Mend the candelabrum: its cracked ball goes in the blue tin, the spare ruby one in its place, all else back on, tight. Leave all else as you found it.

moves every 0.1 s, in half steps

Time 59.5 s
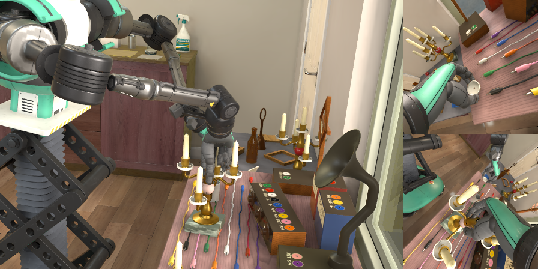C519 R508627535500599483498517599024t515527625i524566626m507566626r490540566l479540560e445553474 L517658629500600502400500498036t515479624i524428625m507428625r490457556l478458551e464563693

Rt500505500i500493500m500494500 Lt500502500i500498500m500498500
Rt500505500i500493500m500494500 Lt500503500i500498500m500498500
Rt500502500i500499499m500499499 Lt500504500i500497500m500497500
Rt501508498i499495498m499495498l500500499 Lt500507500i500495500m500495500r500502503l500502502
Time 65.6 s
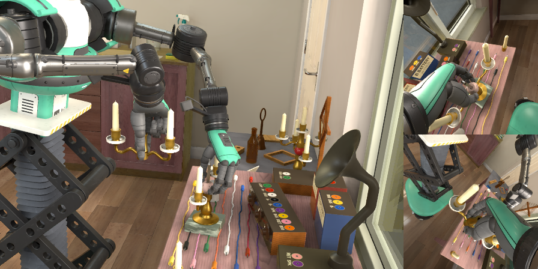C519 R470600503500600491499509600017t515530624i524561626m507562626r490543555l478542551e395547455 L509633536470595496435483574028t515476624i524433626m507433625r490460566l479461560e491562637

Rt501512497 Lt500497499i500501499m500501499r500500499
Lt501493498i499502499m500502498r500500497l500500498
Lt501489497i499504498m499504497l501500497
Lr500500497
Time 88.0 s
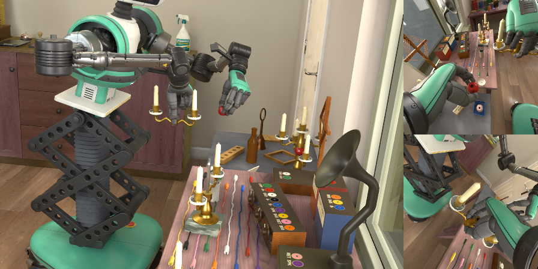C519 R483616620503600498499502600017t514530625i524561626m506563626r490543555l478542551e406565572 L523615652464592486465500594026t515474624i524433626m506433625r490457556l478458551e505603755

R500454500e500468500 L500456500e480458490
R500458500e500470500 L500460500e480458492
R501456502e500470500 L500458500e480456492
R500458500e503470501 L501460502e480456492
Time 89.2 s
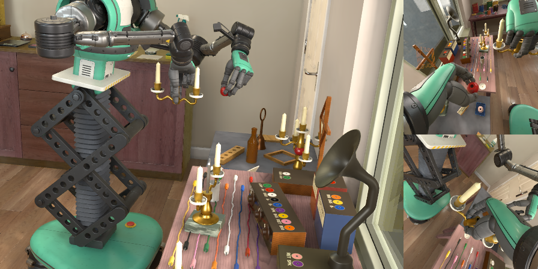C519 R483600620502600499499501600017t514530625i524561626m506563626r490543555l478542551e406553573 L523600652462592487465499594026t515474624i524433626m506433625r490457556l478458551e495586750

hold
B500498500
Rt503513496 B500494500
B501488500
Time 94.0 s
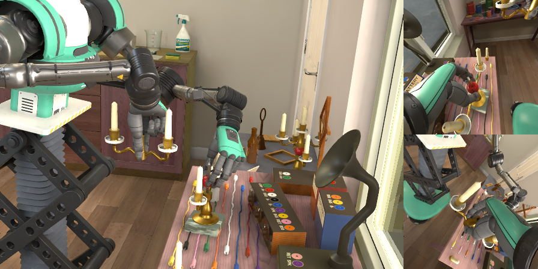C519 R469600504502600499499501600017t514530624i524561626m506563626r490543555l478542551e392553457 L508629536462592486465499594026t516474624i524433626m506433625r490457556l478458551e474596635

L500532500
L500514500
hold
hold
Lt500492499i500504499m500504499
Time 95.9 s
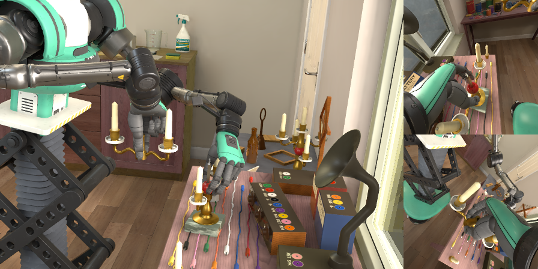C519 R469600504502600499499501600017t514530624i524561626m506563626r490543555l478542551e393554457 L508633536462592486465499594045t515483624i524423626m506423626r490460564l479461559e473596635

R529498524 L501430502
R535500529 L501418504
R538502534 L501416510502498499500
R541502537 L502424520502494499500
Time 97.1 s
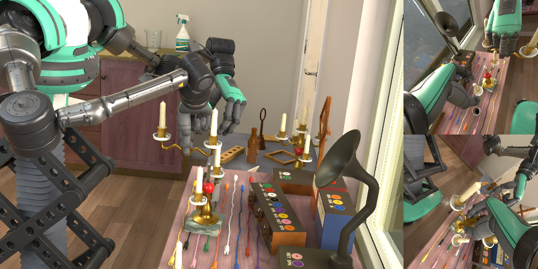C519 R494604525502600499498501600017t514530624i524561626m506563626r490543555l478542551e424576469 L512603564473595484437495577044t515483624i524424626m506423626r490460566l479461559e475589660

R541508537500498500500 L510526604512466492500
R541506535 L507534601511464494500
R538508532 L505544595511464494500
R532506528t502513496 L504550591512464492500
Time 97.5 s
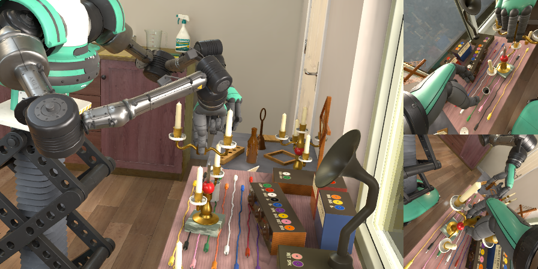C519 R503606532501600499497501600017t514530624i524561626m506563626r490543555l478542551e433579475 L514610585482597486419493558044t515483624i524424626m506423626r490460566l479461559e465589677

R526506523 L503560587512464492500
R521504519 L502566585512464492500
R512502511502500499500 L502572584513464494500
L503574581513464494500
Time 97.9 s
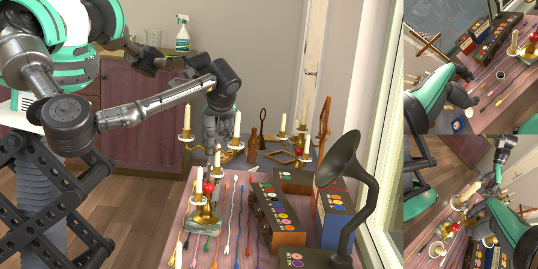C519 R507608536501600499497501600017t515530624i524561626m506563626r490543555l478542551e438579479 L516624603490599490406494535044t515483624i524424626m506423626r490460566l479461559e454587689

L503576581512464492500
L501576580512464492500e462486531
L500574578510466493500
L502572571510468493500
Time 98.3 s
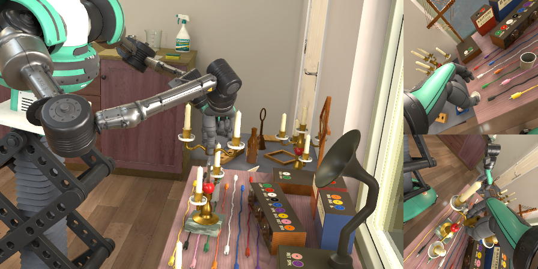C519 R507608536501600500497500600017t515530624i524561626m506563626r490543555l478542551e438579479 L516639620497600497401498510044t515483624i524424626m506423626r490460566l479461559e446584696

L501562550507478496500
L500548525504488499500
L500526506502496499500
hold
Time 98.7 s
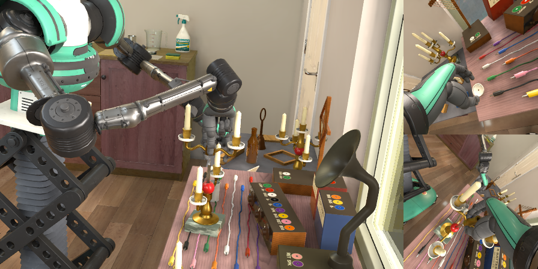C519 R508608536501600500497500600017t515530624i524561626m506563626r490543555l478542551e438579479 L517650627500600500400500499044t515483624i524424626m506423626r490460566l479461559e443586696

hold
hold
R500508500500496500500 L499508504t500503500i500496500m500497500
R500520500500494500500 L500518506500498500500
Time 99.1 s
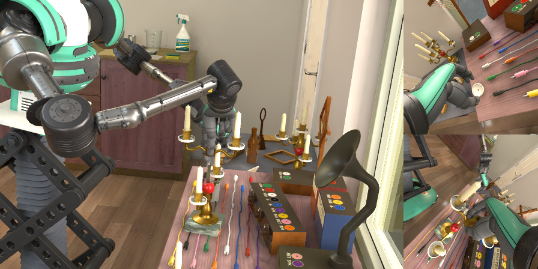C519 R508609536501600500495500600017t515530624i524561626m506563626r490543555l478542551e438580479 L517651627500600500400500499047t515484624i524422626m506422626r490460566l479461559e442586696

R500532500 L502530506t500503500
R500536500 L501534502
R498540501 L500532500
R497540499 L498522501
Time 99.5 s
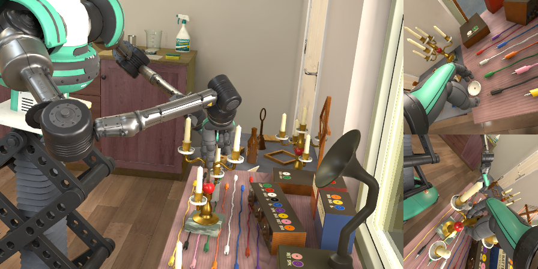C519 R507617536501600500494500600017t515530624i524561626m506563626r490543555l478542551e437582480 L517657628500600500400500498051t515486624i524420626m506420626r490460566l479461559e442589694

R498540501 L500512500
R500538500
R500532500
R500524500e497502499 Lm500499500
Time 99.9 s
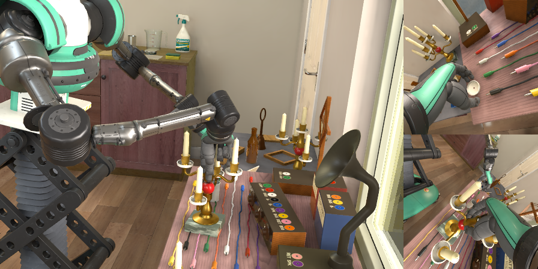C519 R508625536501600500494500600017t515530624i524561626m506563626r490543555l478542551e435585481 L517658628500600500400500498051t515486624i524420626m506421625r490460566l479461559e441590694

R500512500 L498500501i499500500
hold
Li499500499m500499500
L500500500m500499500
hold
Li501500500
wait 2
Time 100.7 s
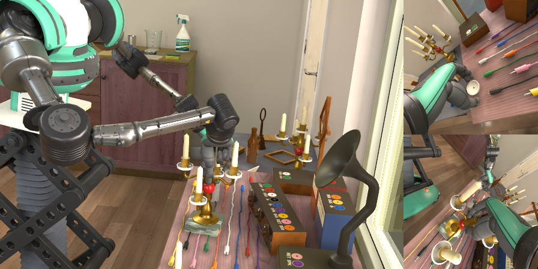C519 R508626536501600500494500600017t515530624i524561626m506563626r490543555l478542551e435585480 L517658628500600500400500498051t515486624i524420625m506420625r490460566l479461559e441590694

hold
R500500500t500506498i499497499m500496498 Lt500495500i500505500m500504500
Rt499500500i500499500m500499500 L502500499
Rt500499500i500501500m500501500 Lt500495500i500505500m500505500
Rt500499500i500502500m500502500 Lt500496500i500504500m500505500
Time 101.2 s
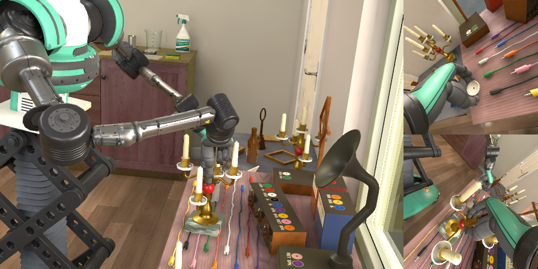C519 R508626536502600500494500600020t515528624i524562626m506564626r490543555l478542551e435585480 L517658628500600500400500498042t515483624i524425625m506425625r490460566l479461559e441590694

Rt500498500i500503500m500503500 Lt500496500i500504500m500505500
Rt500498500i500503500m500503500 Lt500496500i500504500m500505500
Rt500493500i500509500m500507500r500498504l500499503 Lt500495500i500504500m500505500
Rt500495500m500506499r500499503 Lt501500500i500504500m500502500
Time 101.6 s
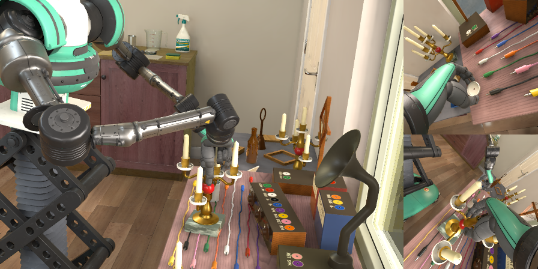C519 R508627536502600500494500600031t515524624i524569626m506569626r490542557l478541552e435585480 L517658628500600500400500498037t515481625i524429625m506429625r490460566l479461559e441590694

Ri500505499r500498507l501498506 Lt500496499i499500500
Rr500499504l501499503 Lt501491499i499501500m500502499r500499498l500500499
Lt501486497i499503499m500504498r500500497l501500497
Rr500500502l500500502 Li500505499
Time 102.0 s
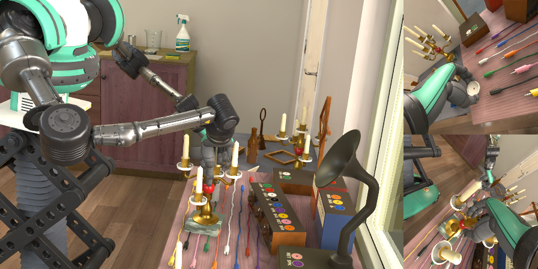C519 R508627536502600500494500600035t515522624i524571625m506572625r490541562l478540556e435585480 L517658628500600500400500498035t515479624i524429625m506429625r490460563l479461557e441590694

R500488500 L500492500i500506499m500506498r500500497l501499497
R500470500r500500502 L500478500t500489498i499507499m500507498r500500497
R500452500r500500502l501500502 L500466500l500500498
R500440500 L500462500r500500497l500500498
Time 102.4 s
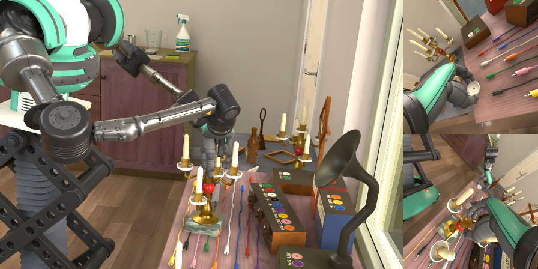C519 R508620536502600500494500600035t515522624i524571625m506572625r490541565l479539559e436583480 L517654628500600500400500498035t515479624i524429625m506430625r490460560l479460555e442588695

R500438500 L500470500
R500446500r500499501 L500484500m500506499r500499497l500499498
R500464500
hold
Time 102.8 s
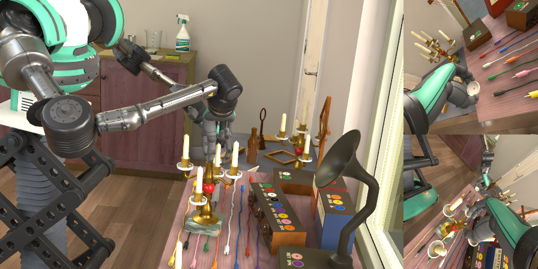C519 R508611536502600500494500600035t515522624i524571625m506572625r490540566l479539559e438580479 L517651628500600500400500498035t515479624i524429625m506430625r491459557l479459553e442587695

R500496500 Lr499499499l500499498
hold
hold
R499484496500502500500t501502500i499500500m500499500 L499480498r500498499
R498470488500508500500t501507499i499498500m500497499r500500499l500500499 L498458492502502499500
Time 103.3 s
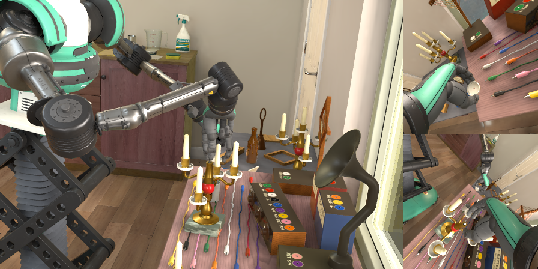C519 R508608536501600500495500600034t515523624i524571625m506571625r490540566l479539559e438580479 L517648628500600500400500498035t515479624i524429625m506430625r490457556l478458551e442587696

R495468472500520500500t500502500i499500500m500499500r499500500l500499500 L496438476502508499500
R492478456500530500500t500505499i500498500m500498500r500500499l500500499 L493432458500512500500
R491484446500536500500t500498501i500499501m500500501r500500501l500500501 L490432436500518500500e530506482
R490486444500538500500i501499500 L489436420500522500500
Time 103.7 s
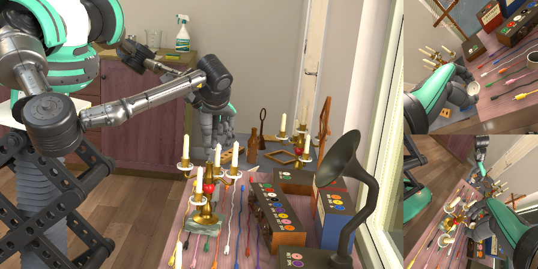C519 R506604528501600500513500599028t515527624i523570625m506570625r490540565l479539559e432578473 L516637620500600501400500506035t515479624i524429625m506430625r490457556l478458551e446586694

R492486444500540500500 L488438411500524500500
R493488446500540500500 L488438411500524500500
R492492448500540500500e447478467 L488436411499524498500
R490496451502538499500 L488438411497526499500
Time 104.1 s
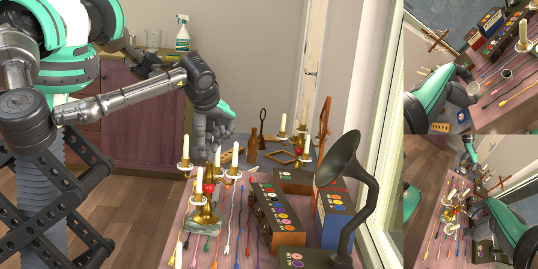C519 R505602515501600499544500590031t515524625i524570625m506570626r490540566l479539560e421574466 L513622599501600501403501525035t515479624i524429625m506430625r490457556l478458551e455592684

R488504451502538499500 L488438409498526501500
R489508453500540500500 L490438411500524500500
R488516456500540500500 L490438411500524500500
R488522458500538500500 L488440411500524500500
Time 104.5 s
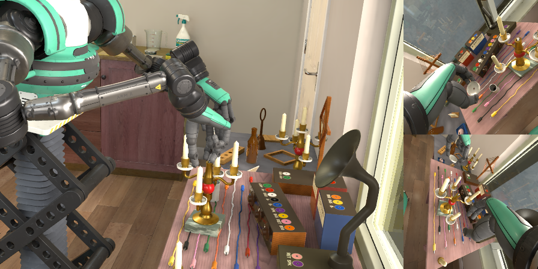C519 R503604507501600500565499576031t515524625i524570625m506570626r490540566l479539560e410570461 L511611583501600500408501540035t515479624i524429625m506430625r490457556l478458551e466594669

R487528460500538500500 L488446411497524499500
R488534462500540500500 L488456411497524499500
R488538464500540500500 L493470412499524498500e536484430
R486542464500538500500 L493482412500526500500
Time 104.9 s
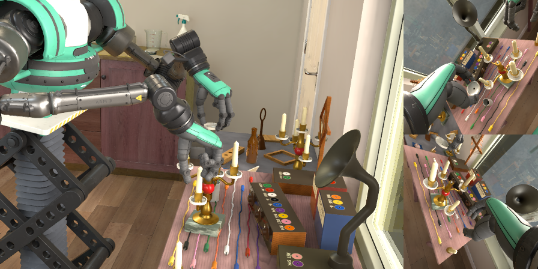C519 R500611498501600500586499552031t515524625i524570625m506570626r490540566l479539560e401565459 L509602562502600500418501557034t515479624i524429625m506430625r490457556l478458551e475592653

R486544464500538500500 L495496411497526499500
R486544464500538500500 L495510411497524499500
R487542466500540500500 L497524413499522498500
R487542466500540500500 L497532419499522498500
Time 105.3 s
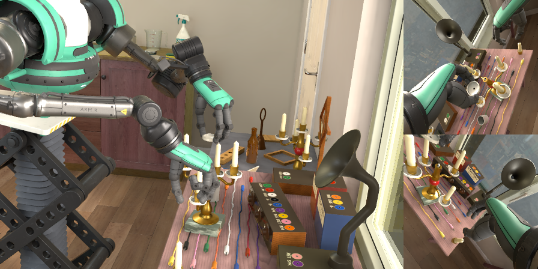C519 R497620492500600500596500530031t515524625i524570625m506570626r490540566l479539560e394560458 L508604546502600500428502569034t515479624i524429625m506430625r490457556l478458551e478591640

R487544466500540500500 L498532435497518499500
R486544464500538500500 L500528456498512501500
R487542466500538500500 L501516477498506501500
R488538468500536500500
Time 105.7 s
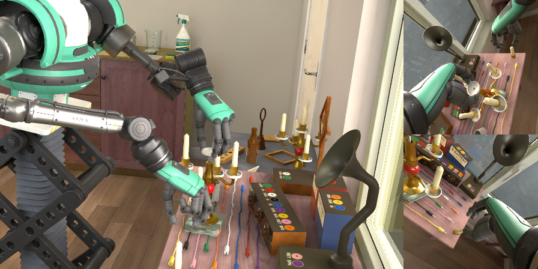C519 R494630483500600500600500499031t515524625i524570625m506570626r490540566l479539560e392559458 L508609535502600499435502576034t515479624i524429625m506430625r490457556l478458551e478591633

R490532476500530500500
R492522482500522500500
R497512490500512500500 L501500502
hold
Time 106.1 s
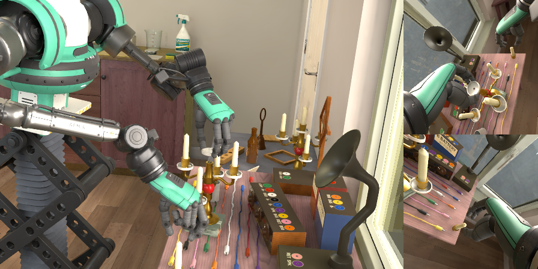C519 R493634480500600500599500486031t515524625i524570625m506570626r490540566l479539560e391559458 L508609536502600499435502576034t515479624i524429625m506430625r490457556l478458551e477591633

hold
hold
R496508499 L500510500
R494520500500502500500 L502520499501500502500
R494536500 L502526499
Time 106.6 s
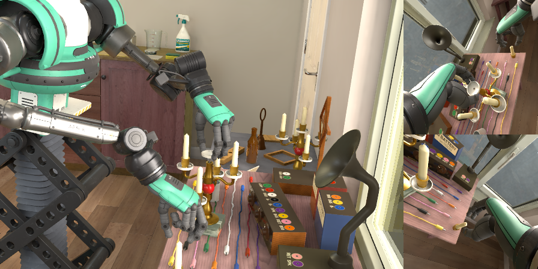C519 R492636480500600500599500485031t515524625i524570625m506570626r490540566l479539560e391560458 L508611536501600499435502576034t515479624i524429625m506430625r490457556l478458551e477592634

R497548499 L500522500
R499554498
R500556500
R498554501 L500500500
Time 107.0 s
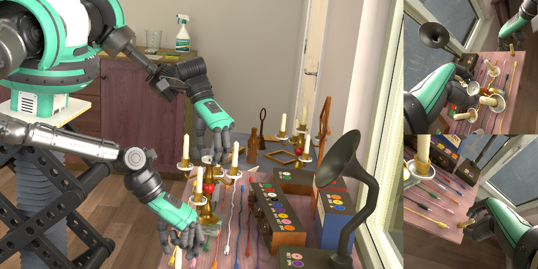C519 R492647480500600500599500485031t515524625i524570625m506570626r490540566l479539560e392566459 L508614536501600499435501576034t515479624i524429625m506430625r490457556l478458551e476593634

R498550501
R500538500
R500526500
R500512500
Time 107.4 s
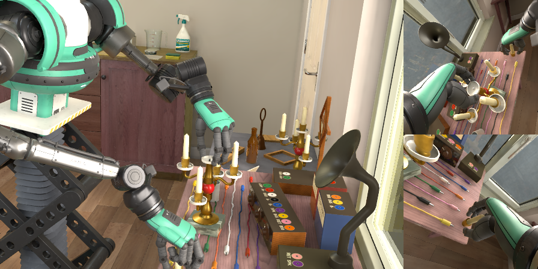C519 R492655480500600500599500485031t515524625i524570625m506570626r490540566l479539560e393572461 L508614536501600499435501576034t515479624i524429625m506430625r490457556l478458551e476593634

hold
hold
hold
Rt500507500i500496501m500494500 Lt500495499i500503499m500503499
Lt501500500i500501500m500501500
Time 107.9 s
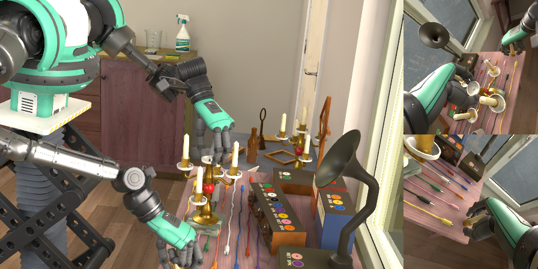C519 R492655480500600500599500485026t515527625i524568626m506567626r490540566l479539560e393572461 L508614536501600499435501576035t515480624i524429625m506430625r490457556l478458551e476593634

Rt500506500i500495500m500494500 Lt500501500i500499500m500499500
Rt500506499i499493499m500494499 Lt500501500i500498500m500498500
Rt500505500i500493500m500494500 Lt500501500i500497500m500497500
Rt500503500m500497500 Lt500502500i500497500m500497500
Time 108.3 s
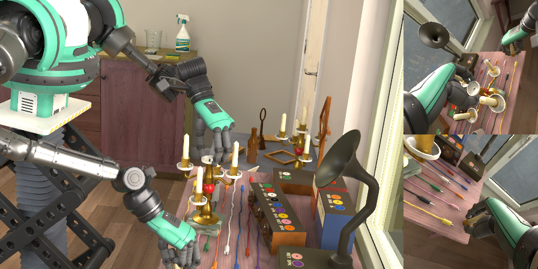C519 R492655480500600500599500485015t515532625i524561626m506561626r490540566l479539560e393572461 L508614536501600499435501576040t515482624i524427625m506427626r490457556l478458551e476593634

Rt500504499i500499499m500499499r500500499 Lt500505500i500494500m500494500r500502504l500501503
Rt501510496i499498498m500497497r500501498l500500498 Lt500503500r500501503
Rt501515495i498495498m500494497r500500497l501500497 Lr500502507l501502506
Rt501514495i498494498m500493497r500500497 Lr500500504l500501503
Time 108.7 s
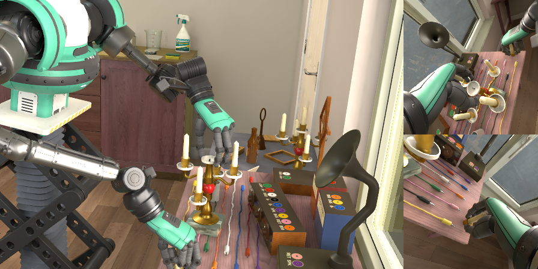C519 R492656480500600500599500485013t516534624i524562626m506562625r490540564l479539558e393572461 L508614536501600499435501576048t515485624i524421625m506422626r490459561l478460555e476593634

R500492500i499492498r500500497l501501497 L500490500r500500504
R500480500r500500497 L498476501r500500502l500500502
R500470500r500500497l500500498 L498466501r500500502
R501468502r500500497l500500498 L500464500
